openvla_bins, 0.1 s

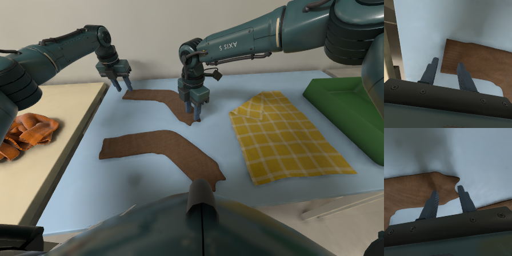R 2 -56 523, -1 67 74, 60 60 -53, 41. L -302 -178 629, 3 58 81, 100 0 -4, 41. Base. Head 3 47. Camera 1178, 0 -68 -73

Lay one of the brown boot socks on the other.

126 130 129 128 133 133 94 129 129 129 128 128 128 94 128 128 128 128 128
